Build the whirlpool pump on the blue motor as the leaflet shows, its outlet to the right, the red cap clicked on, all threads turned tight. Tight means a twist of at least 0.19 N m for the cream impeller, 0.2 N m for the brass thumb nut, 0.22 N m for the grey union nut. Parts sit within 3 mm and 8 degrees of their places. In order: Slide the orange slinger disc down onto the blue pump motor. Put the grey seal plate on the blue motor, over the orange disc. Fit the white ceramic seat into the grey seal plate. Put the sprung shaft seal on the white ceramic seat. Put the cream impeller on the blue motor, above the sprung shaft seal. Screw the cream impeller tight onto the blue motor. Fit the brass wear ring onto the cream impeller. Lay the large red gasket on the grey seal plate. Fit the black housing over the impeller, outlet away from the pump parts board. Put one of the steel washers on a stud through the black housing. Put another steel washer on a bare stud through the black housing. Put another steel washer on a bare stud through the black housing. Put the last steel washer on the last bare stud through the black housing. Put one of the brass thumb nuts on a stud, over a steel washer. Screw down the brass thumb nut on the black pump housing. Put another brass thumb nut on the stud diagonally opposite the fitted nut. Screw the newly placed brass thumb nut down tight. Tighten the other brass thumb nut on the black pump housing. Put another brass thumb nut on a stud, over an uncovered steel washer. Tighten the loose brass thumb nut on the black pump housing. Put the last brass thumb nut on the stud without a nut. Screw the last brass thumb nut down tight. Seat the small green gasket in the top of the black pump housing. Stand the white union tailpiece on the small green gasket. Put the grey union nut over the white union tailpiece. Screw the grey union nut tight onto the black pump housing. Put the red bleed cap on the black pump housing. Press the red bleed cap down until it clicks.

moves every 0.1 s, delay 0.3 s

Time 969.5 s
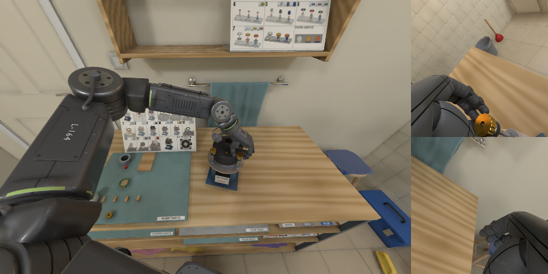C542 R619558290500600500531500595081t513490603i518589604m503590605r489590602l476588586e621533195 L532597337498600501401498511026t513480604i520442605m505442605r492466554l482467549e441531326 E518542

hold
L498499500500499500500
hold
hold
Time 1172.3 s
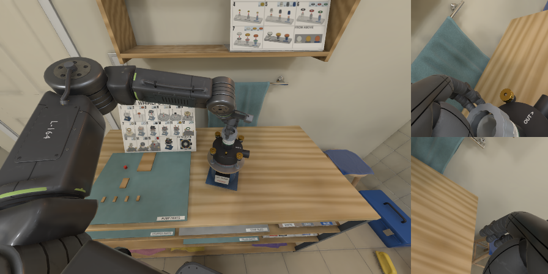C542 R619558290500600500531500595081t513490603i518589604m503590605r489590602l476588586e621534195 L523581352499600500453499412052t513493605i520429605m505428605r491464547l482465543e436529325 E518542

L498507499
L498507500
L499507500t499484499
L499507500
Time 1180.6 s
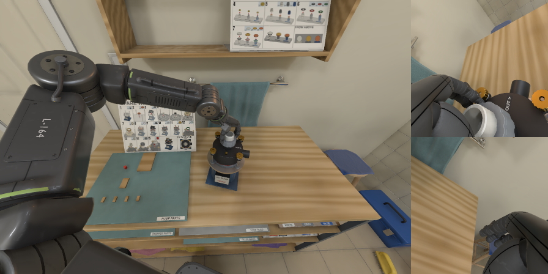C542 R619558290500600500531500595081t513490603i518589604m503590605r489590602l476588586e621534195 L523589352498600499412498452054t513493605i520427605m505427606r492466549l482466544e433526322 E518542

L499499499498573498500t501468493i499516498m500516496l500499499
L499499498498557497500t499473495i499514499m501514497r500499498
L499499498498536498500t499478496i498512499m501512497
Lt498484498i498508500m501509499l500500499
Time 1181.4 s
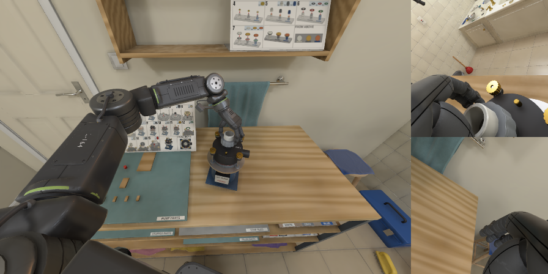C542 R619557290500600500531500595081t513490603i518589604m503590605r489590602l476588586e621534195 L523589352500600499421500561052t514493605i520428605m505429605r492464547l482465543e443546329 E518542

Lt500496500i500502500m500502500
Lt501500500i499500500m499500500r500500499l501500500
Lt500501500i499499500m499499500r500500499l500500499
Lt500501500i499498500m500498500
Lt500502500i500497500m500497500
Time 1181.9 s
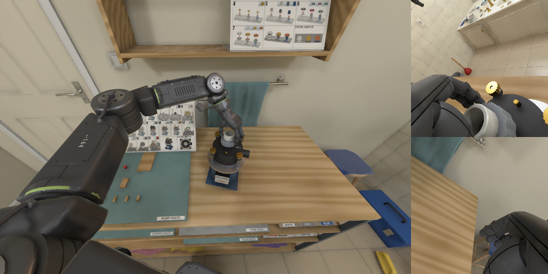C542 R619557290500600500531500595081t513490603i518589604m503590605r489590602l476588586e621534195 L523589352500600499421500562055t513495605i520427605m505428606r492464547l482465543e444546329 E518542

Lt500503500i500496500m500496500
Li500498500
Lr500502502l500500501
L499500499500489500500m501500499r500502505l501502504
L499500499500476500500r500501504l501501503e481492497
L498500499501459500500r500500503l501501505
L498499499501447500500t500499500r500500502
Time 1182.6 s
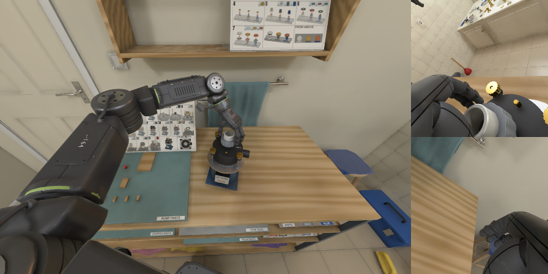C542 R619557290500600500531500595081t513490603i518589604m503590605r489590602l476588586e621534195 L523589352500600499421501562062t513498605i520424605m505423606r492464547l481465542e444546329 E518542

L498499499501439499500e465469487
L499498499500436498500r500500502
L499498498500435498500l500500501
L499498498500435498500r500500502l500500501e505444483
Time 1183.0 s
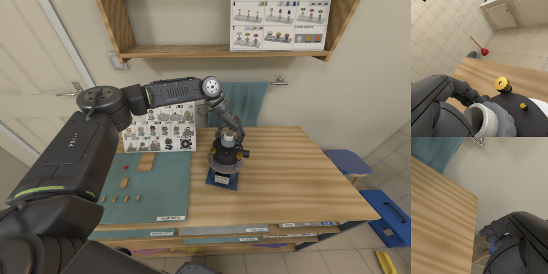C542 R619558290500600500531500595081t513490603i518589604m503590605r489590602l476588586e621534195 L523590353499600500405499532062t513499605i519424605m506424605r492466552l482467547e436543328 E518542

L499498498501435498500l500500501
L499498498501434498500
L499498499502434499500r500500501
L500498500502435499500e544477495
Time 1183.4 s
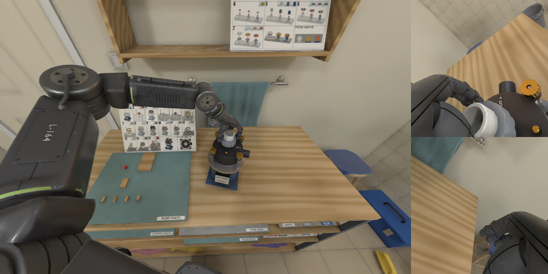C542 R619557290500600500531500595081t513490603i518589604m503590605r489590602l476588586e621534195 L523590353499600499406498465062t513498605i519424605m506424605r492466554l482467549e432530324 E518542

L500498501503449499500
L499498501503468500500l500501501
L499498500502485500500
L498499500
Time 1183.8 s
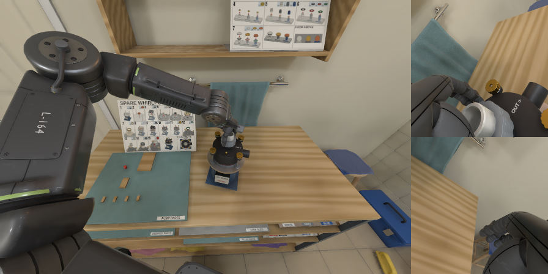C542 R619557290500600500531500595081t513490603i518589604m503590605r489590602l476588586e621534196 L523590352500600498450499413062t513498605i519424605m506423605r492466555l482467549e440518321 E518542

hold
hold
Lt500499500i500501500m500502500
Lt500496500i500504500m500505500
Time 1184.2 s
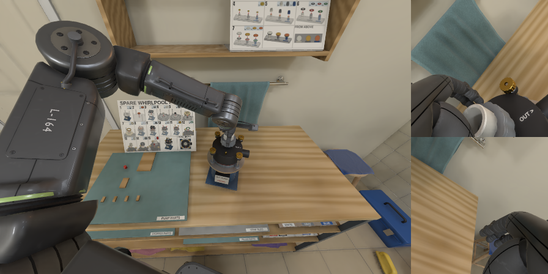C542 R619557290500600500531500595081t513490603i518589604m503590605r489590602l476588586e621534196 L523589353501600501476501403062t513498605i519424605m506423605r492466555l482468550e446516320 E518542

Lm500505500
Lt500496500i500504500m500505500
Lt500497500i500501500m500502500
Lt501481499i500509500m500509499r500500499l501499498
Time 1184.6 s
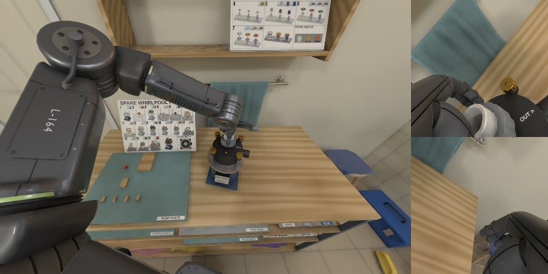C542 R619557290500600500531500595081t513490603i518589604m503590605r489590602l476588586e621534196 L523589353500600501476501403060t513497605i519425605m506425605r492466555l482468550e447516320 E518542

Lt502466494i499516499m499516497r500500497
Lt503459489i499520497m499520495
Lt503462490l500500498
L499500500500509500500t503463490m500520495r500500498l500500498
L498500500500521500500t502468493i498516498m500517496r500500498
L498501499500538500500t501477496i498512499m500512498r500500498l500500498e472510502
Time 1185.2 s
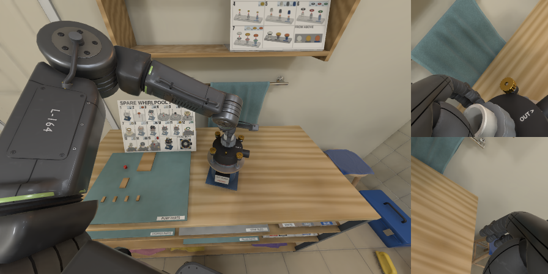C542 R619557290500600500531500595081t513490603i518589604m503590605r489590602l476588586e621534196 L523589353500600501476501403052t513492605i520428606m505428605r492466553l482467548e447516320 E518542

L498501499500552500500t501484498i499508500m501509499r500500498
L498501499500561500500t500489499i499506500m501507499r500500498l500499498
L498500499500566499500t500493500i499504500m501505500r500500498
L499500500500568498500t499495500i499504500m501505500r499499498l500499498
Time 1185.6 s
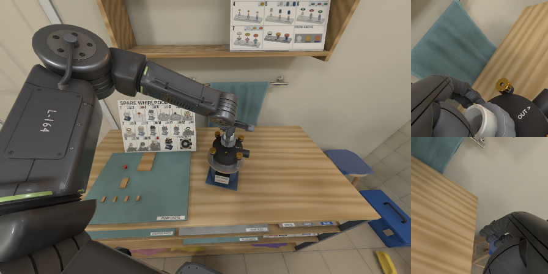C542 R619557290500600500531500595081t513490603i518589604m503590605r489590602l476588586e621534196 L523589353500600500460500408051t513492605i520429605m504428605r492466551l482467546e443517321 E518542

L499500500500569498500t500493500i499506500m501507500r499499499
L499500500500569498500t501485499i499509500m501510499
L498500500500569498500t501473496i499514499m500514497e515550516
L498500499499570498500t501466492i499517498m500517496r500499500
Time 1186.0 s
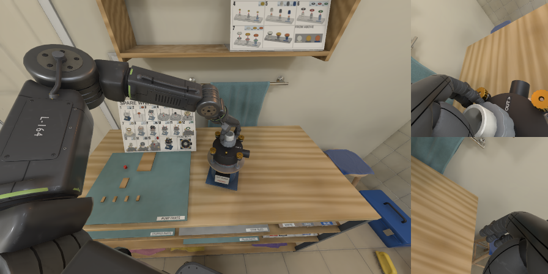C542 R619557290500600500531500595081t513490603i518589604m503590605r489590602l476588586e621534195 L523589352498600499412498452054t513493605i520427605m505427605r492466549l482466544e433525322 E518542

L499500499498569498500t500468493m500516496e544530512
L499500499498554498500t500471494i498515498m500515497r500499499
L499500498498534498500t499476496i498513499m501513498
Lt498482497i498510499m501510498l500499499
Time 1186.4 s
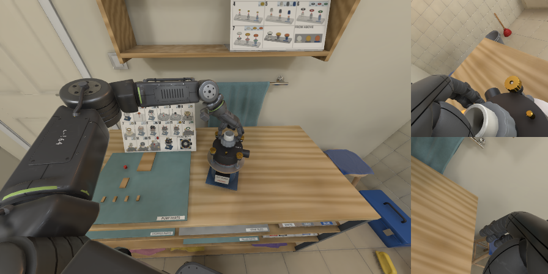C542 R619557290500600500531500595081t513490603i518589604m503590605r489590602l476588586e621534196 L523589353498600501402498521051t514492605i520428605m505429605r491465548l482465543e435541327 E518542

Lt497487499i499507500m501507499
L499500499t498491499i499505500m501505499
Lt498493500i499503500m501504500
Lt499490500i499504500l500501501
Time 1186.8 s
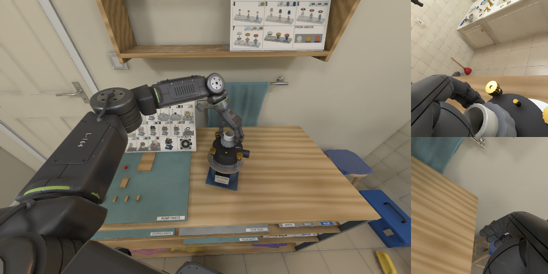C542 R619558290500600500531500595081t513490603i518589604m503590605r489590602l476588586e621534195 L523589353500600500422500563052t514493605i520429605m505429605r491464547l482465543e444546329 E518542

Lt500488500i499505500m500506500
Lt500495500i500502500m500502500l501500500
Lt500500499i500499500m500500499l500499499
Lt500501500m500499500
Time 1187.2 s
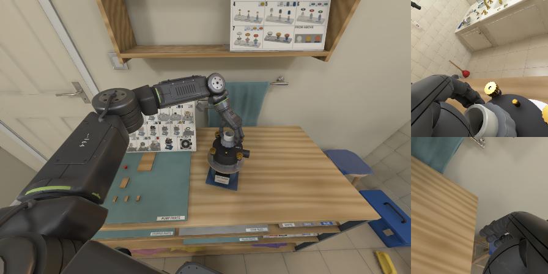C542 R619558290500600500531500595081t513490603i518589604m503590605r489590602l476588586e621534195 L523589352500600499423500564053t513494605i520428605m506428606r491464547l481465543e445546329 E518542

Lt500502500i500498500m500498500
Lt500502500i500498500m500497500
Lt500503500i500496500m500496500
Li500498500
Li500498500r500501504l501501503
Lr500501503l501502504
L498499499500499500500t500499500r500502506l501502505
L498499499500489500500r500500503l500501502
L498499499500475500500r500500503l501502503
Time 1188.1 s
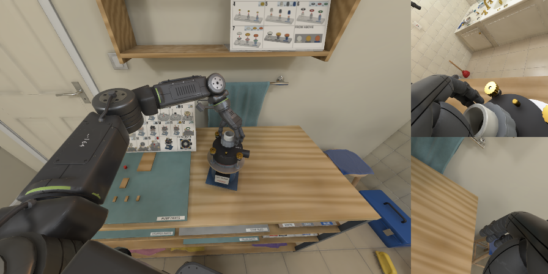C542 R619558290500600500531500595081t513490603i518589604m503590605r489590602l476588586e621534195 L523589352500600499423501564063t513499604i520424606m506423605r491464548l481465543e445546329 E518542

L498500499501459500500r500500502l501501502e468486494
L499500499501447500500
L499499499501440499500l500500501
L499499499500436498500r500500501l500500501e476458485
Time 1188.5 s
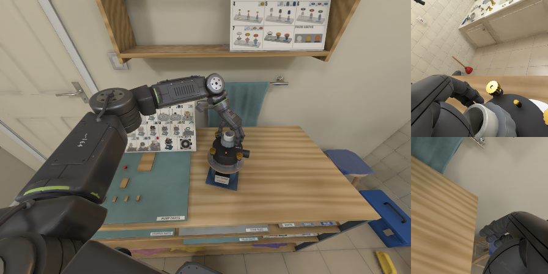C542 R619558290500600500531500595081t513490603i518589604m503590605r489590602l476588586e621534195 L523589352500600499418500557063t513498604i520423606m506423605r491465553l482467547e442545329 E518542

L499498498500435498500
L499498498500435498500e504444483
L499498497501435498500e514454486
L499498498501435498500
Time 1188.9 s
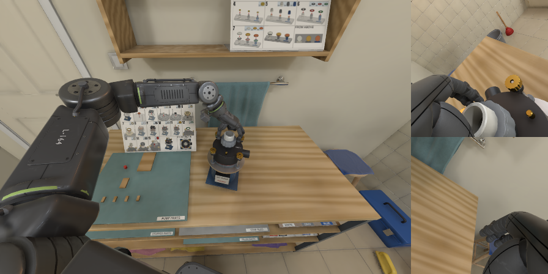C542 R619557290500600500531500595081t513490603i518589604m503590605r489590602l476588586e621534195 L523590353498600500400498501062t513498604i520423606m506423605r492466554l482468549e433537326 E518542

L500498499502434498500
L500498501502435499500
L500498501503449499500
L500498501503468500500
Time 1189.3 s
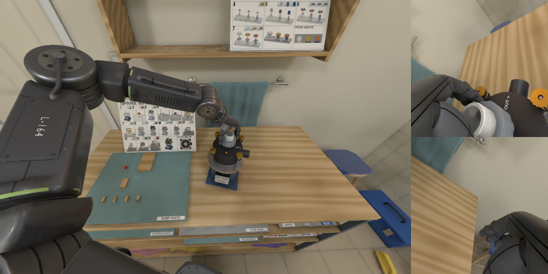C542 R619558290500600500531500595081t513490603i518589604m503590605r489590602l476588586e621534196 L522590352499600498422498437062t513498604i520423606m506423605r492466555l482468550e434522322 E518542

L499498500502485500500
hold
hold
hold
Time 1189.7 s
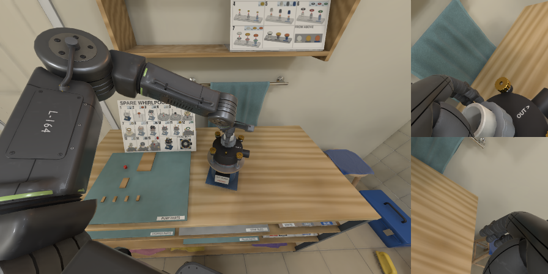C542 R619557290500600500531500595081t513490603i518589604m503590605r489590602l476588586e621534196 L523590352501600500469500405062t513498604i520423606m506423605r492466555l482468550e444518321 E518542

Lt500497500i500501500m500502500
Lt500494500i500504500m500505500
hold
Li500504500m500505500
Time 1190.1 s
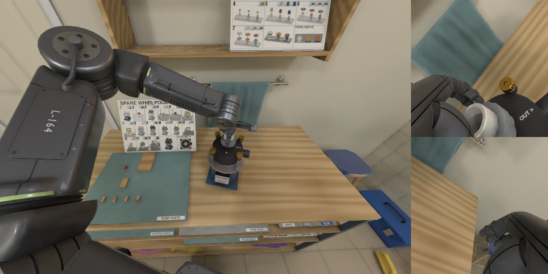C542 R619557290500600500531500595081t513490603i518589604m503590605r489590602l476588586e621534196 L523589353501600500474501404062t513498604i520423606m506423605r492466555l482468550e445517321 E518542

Lt500495500i500501500m500502499
Lt501479498i499509500m500509498r500500499l500499499
Lt502465493i499516499m499516497r500500498l501500498
Lt503460490i498519498m499519496
L499500500500501500500t503464491r500500498l501500498
L499500500500509500500t502469493i499516498m500516497r500500498l500500498e495500500
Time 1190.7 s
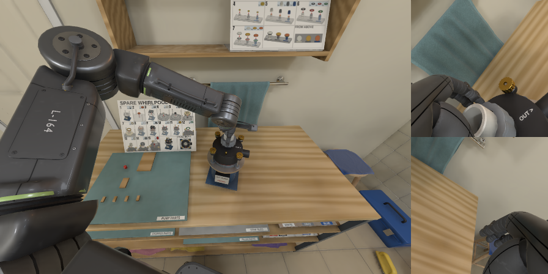C542 R619557290500600500531500595081t513490603i518589604m503590605r489590602l476588586e621534196 L523589353500600500473501404054t513493604i520427606m505427605r492466555l482468550e445517321 E518542

L499501500500521500500t501475496i499512499m500512498r500500498
L499501500500538500500t500482498i500508500m501509499r500500498l500500498
L498501499500552500500t500487499i500506500m501506500r500500498e467514502
L498501499500562500500t500490499i500504500m501505500r500500498l500499498
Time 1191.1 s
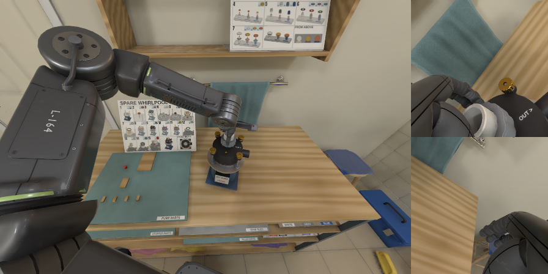C542 R619557290500600500531500595081t513490603i518589604m503590605r489590602l476588586e621534196 L523589353500600500472500404051t513492605i519428606m504428605r492466552l483467547e445517321 E518542

L498500499500566499500t500492500i500503500m500504500r500500498
L499500500500568498500t500490499i499506500m500506499r500499498
L499500500500568498500t501483498i499510499m500510498l500499499
L499500500500569498500t502473495i499514499m500515497
